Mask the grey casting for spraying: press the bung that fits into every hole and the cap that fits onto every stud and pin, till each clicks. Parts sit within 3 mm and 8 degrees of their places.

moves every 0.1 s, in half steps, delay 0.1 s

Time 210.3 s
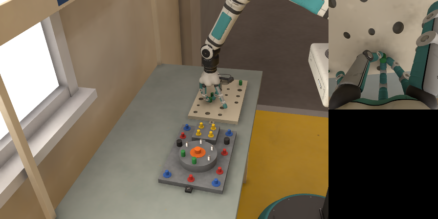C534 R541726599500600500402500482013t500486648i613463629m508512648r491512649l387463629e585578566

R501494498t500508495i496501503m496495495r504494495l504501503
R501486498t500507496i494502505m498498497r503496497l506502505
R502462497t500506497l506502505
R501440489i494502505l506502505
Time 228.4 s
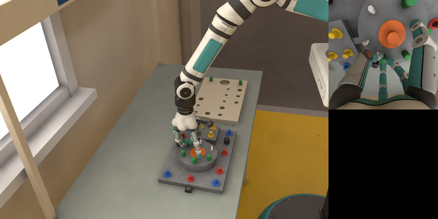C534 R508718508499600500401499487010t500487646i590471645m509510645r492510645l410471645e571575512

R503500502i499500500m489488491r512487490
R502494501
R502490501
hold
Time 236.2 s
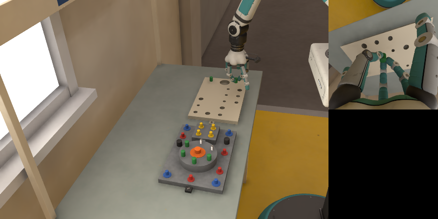C534 R569704596500600500400500498011t500486647i598468641m508511646r492511648l403468641e605552562

R464498400
R464498400
R464500400
R463498399
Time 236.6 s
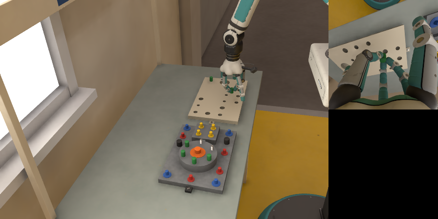C534 R561704574500600500400500498011t500486647i594470643m508511646r492511648l406469643e599550550

R462498401
R463498402
R463500402
R463500402
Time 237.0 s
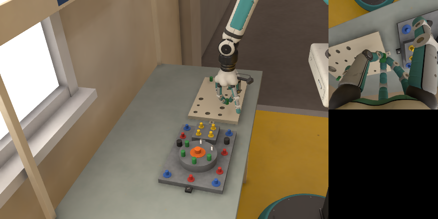C534 R552704553500600501400500498011t500486647i594470643m508511646r492511648l406469643e593549538

R463498402
R463498402
R463498402
R463498402
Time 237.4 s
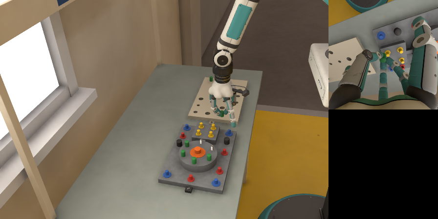C534 R543704531500600501400500498011t500486647i594470643m508511646r492511648l406469643e589550525

R463500402
R465502407
R466504412
R472508427
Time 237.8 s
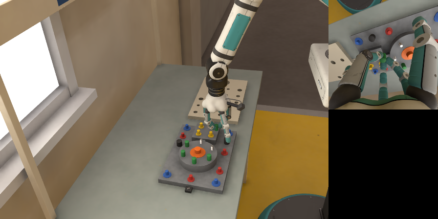C534 R535705510500600501400500498011t500486647i594470643m508511646r492511648l406469643e586553513

R479510443
R488512464
R495512481
hold
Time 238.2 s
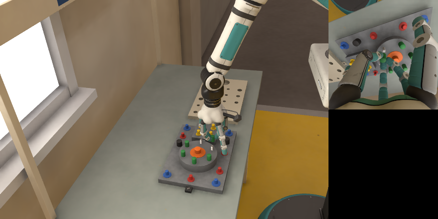C534 R532708500500600500400500498011t500486647i594470643m508511646r492511648l406469643e583557508

R502500501
hold
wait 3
R503498504
hold
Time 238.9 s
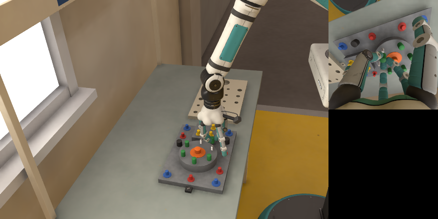C534 R532708500500600500400500498011t500486647i594470643m508511646r492511648l406469643e583557508

R503498504
hold
hold
R501508503503500495500
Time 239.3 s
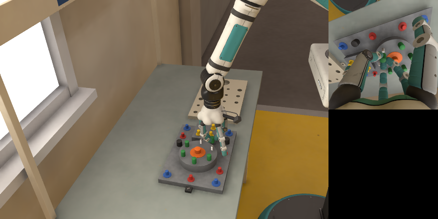C534 R532708501500600500400500498011t500486647i594470643m508511646r492511648l406469643e583557508

R499516502503500490500m497498498
R499518502
R501516503
R503512502
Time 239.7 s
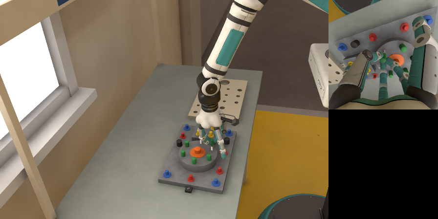C534 R531712501504600501400504498011t500486647i594470643m507511646r492511648l406469643e580561507

R502508501
R502506501
R502504501
hold
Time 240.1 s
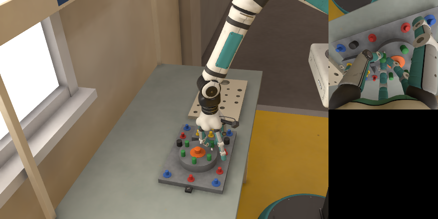C534 R531714501504600501400504498011t500486647i594470643m508511646r492511648l406469643e579563507

hold
hold
R503504502t500511493i501499499m495493495r506489493l498500499
R503512502t500518489m491488491r510484489
R502514501t500521486i499500501m489485489r512481486l501501500
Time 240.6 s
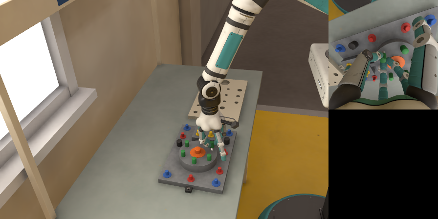C534 R532715501504600501400504498011t500487647i594470642m508511646r492511648l406469643e578564507

R502512501i497501502l503501502
R502512501i496501503l504501502
R501514503i496501502r513483487l503501502
R501514503
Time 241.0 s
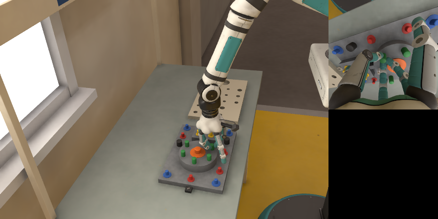C534 R531718500504600501400504498010t500487646i592470644m507510646r492510647l408470644e577566507

R503516504
R502516501
R502514501
R503508502
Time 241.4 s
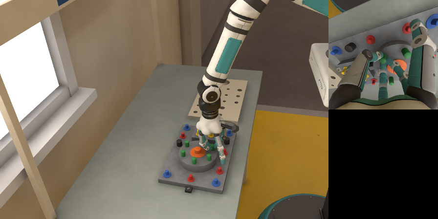C534 R531718500504600501400504498009t500486647i590471645m507509645r492509646l410471645e577566507

R503500502
R503496502
R503492502
hold
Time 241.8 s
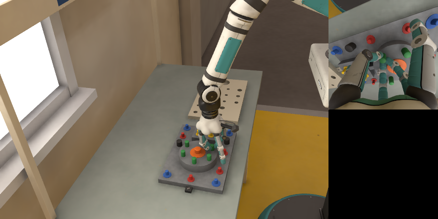C534 R531718501504600501400504498010t500486647i590471645m508509645r492510647l410471645e577565507

hold
R502496501t500517490i499500500m492489492r510487491l501500500
R502498501t500506497i499500500m497496497r503495497l501500500
Rt500499500i501500500m500501500r500501500l499500500
R503496504i501500500m500501500r500501500l499500500
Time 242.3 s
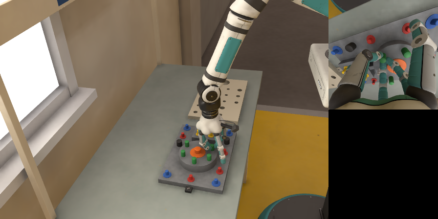C534 R531718500504600501400504498011t500485647i589471645m508510646r492510647l411471645e577565507

R503486504t500500499m500501500r500501500
R504474505t500500499m500501500r499501500
R504464521t500498499m501502499r498502499
R506462542t500494499i507498496m504506499r495506499l493498496
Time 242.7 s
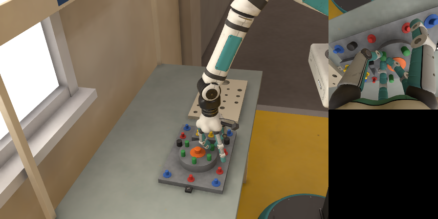C534 R532714501504600501400504498014t500484647i590471645m509512646r491512647l409471645e579562508

R510474572t500491500i513496492m506509501r494508500l488496492
R513488596i513496492r495508500l484495489
R515496609i513496491l486495489
R515498609i511497492l490497492
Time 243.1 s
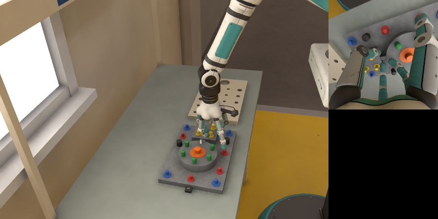C534 R533710518504600501400504498032t500475647i602467638m514519646r486519646l397467637e582558520

R513498608501500503500i509497493l494498495
R513498608
R516498607i502499498l497499498
R516500607
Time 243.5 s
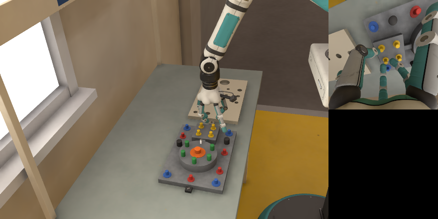C534 R536710542503600501400503498035t500475647i612464630m515520647r485521646l389464631e583558533

R513500608
R513498608i501500499
R515498609
R515498609501500503500
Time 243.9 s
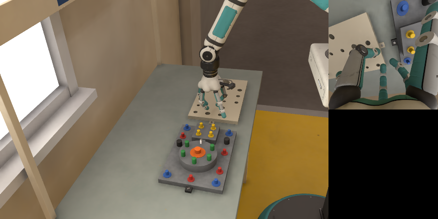C534 R538710565503600501400503498035t500475647i612464630m515520647r485521646l387463629e586560546

R514498606i502499498
R514498606
R514500606
R513498608i501500499
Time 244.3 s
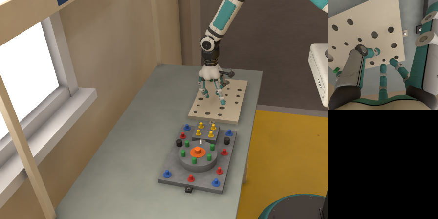C534 R541710589502600500400502498035t500475647i613463629m515520647r485521646l387464629e590564559

R514498606500500500500
R514498606
R514500606
R512498605501500503500
